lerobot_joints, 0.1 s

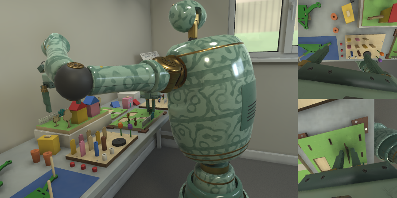R joints 104 34 -107 114 112 -89 2, 443 -123 26, 0 0 -100, -97 -26 0, 22. L joints 131 84 -100 113 150 -134 79, 404 439 207, 0 0 -100, 0 -100 0, 110. Torso joints 243. Base. Camera -338 862 420, 61 -75 -25, -79 -62 -5
{"right_j1.pos": 104.4, "right_j2.pos": 34.0, "right_j3.pos": -106.7, "right_j4.pos": 114.3, "right_j5.pos": 111.8, "right_j6.pos": -89.4, "right_j7.pos": 1.8, "right_grip.pos": 20, "left_j1.pos": 130.9, "left_j2.pos": 84.4, "left_j3.pos": -100.0, "left_j4.pos": 112.7, "left_j5.pos": 149.8, "left_j6.pos": -134.4, "left_j7.pos": 79.3, "left_grip.pos": 100, "t1.pos": 243.1, "forward.pos": 0.0, "left.pos": 0.0, "turn_left.pos": 0.0}

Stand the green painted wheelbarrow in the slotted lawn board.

{"right_j1.pos": 104.4, "right_j2.pos": 34.0, "right_j3.pos": -106.7, "right_j4.pos": 114.3, "right_j5.pos": 111.8, "right_j6.pos": -89.5, "right_j7.pos": 1.9, "right_grip.pos": 20, "left_j1.pos": 130.8, "left_j2.pos": 84.4, "left_j3.pos": -100.0, "left_j4.pos": 112.7, "left_j5.pos": 149.7, "left_j6.pos": -134.3, "left_j7.pos": 79.3, "left_grip.pos": 100, "t1.pos": 243.1, "forward.pos": 0.0, "left.pos": 0.0, "turn_left.pos": 0.0}
